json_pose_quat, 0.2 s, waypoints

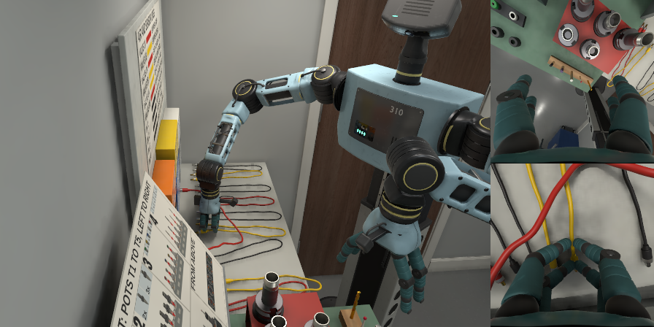R 425 -350 831, -1 1 -100, 67 74 0, 1, tips 19 -8 132, 19 9 132, -19 10 130, -19 -2 129. L 471 270 1175, 0 0 -100, 0 -100 0, 112, tips 19 66 131, 19 -66 131, -19 -66 131, -19 66 131. Base. Camera 952 484 1646, -54 -68 -49, -80 60 5
{"right": {"position": [0.425, -0.350, 0.831], "rotation": [0.006, -0.361, -0.933, -0.002], "gripper": 0.001, "thumb": [0.019, -0.008, 0.132], "index": [0.019, 0.009, 0.132], "middle": [-0.019, 0.010, 0.130], "ring": [-0.019, -0.002, 0.129]}, "left": {"position": [0.471, 0.270, 1.175], "rotation": [0.000, 1.000, 0.000, -0.001], "gripper": 0.112, "thumb": [0.019, 0.066, 0.131], "index": [0.019, -0.066, 0.131], "middle": [-0.019, -0.066, 0.131], "ring": [-0.019, 0.066, 0.131]}, "base": [0.000, 0.000, 0.000]}

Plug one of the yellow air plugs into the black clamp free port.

{"right": {"position": [0.425, -0.350, 0.823], "gripper": 0.009, "thumb": [0.019, -0.019, 0.131], "index": [0.019, 0.019, 0.131], "middle": [-0.019, 0.020, 0.132], "ring": [-0.019, -0.019, 0.131]}}
